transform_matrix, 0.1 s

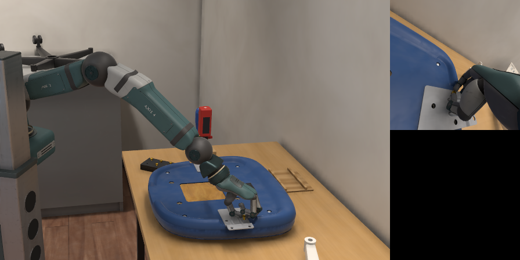R -18 -745 65, -1 -11 -99, -13 -99 11, 1, tips 17 34 106, 19 56 108, 7 43 70. Base. Camera -1284 -861 787, 92 19 -34, 21 -98 3
matrix: 0.992 -0.128 -0.012 -0.018 -0.128 -0.985 -0.114 -0.745 0.003 0.114 -0.993 0.065; gripper: 0.001; thumb: 0.017 0.034 0.106; index: 0.019 0.056 0.108; middle: 0.007 0.043 0.070
base: 0.000 0.000 0.000

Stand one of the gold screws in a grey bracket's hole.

matrix: 0.992 -0.129 -0.013 -0.019 -0.129 -0.985 -0.114 -0.745 0.002 0.114 -0.993 0.066; gripper: 0.000; thumb: 0.017 0.035 0.106; middle: 0.006 0.043 0.071
